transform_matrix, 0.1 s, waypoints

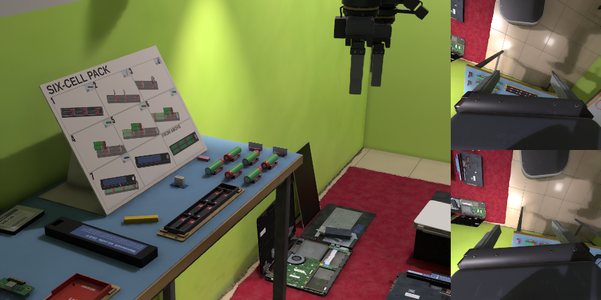R 393 -211 245, 0 0 -100, 0 100 0, 110. L 440 68 308, 0 0 -100, 0 100 0, 110. Base. Camera 458 1274 637, 17 -91 -37, -98 -19 0
right matrix: -1.000 0.000 -0.001 0.393 0.000 1.000 0.000 -0.211 0.001 0.000 -1.000 0.245; gripper: 0.110
left matrix: -1.000 0.000 -0.001 0.440 0.000 1.000 0.000 0.068 0.001 0.000 -1.000 0.308; gripper: 0.110
base: 0.000 0.000 0.000

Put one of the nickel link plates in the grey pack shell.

right matrix: -1.000 0.000 -0.001 0.391 0.000 1.000 0.001 -0.211 0.001 0.001 -1.000 0.246
left matrix: -1.000 0.000 -0.001 0.439 0.000 1.000 0.000 0.068 0.001 0.000 -1.000 0.309
base: 0.005 0.002 -0.018
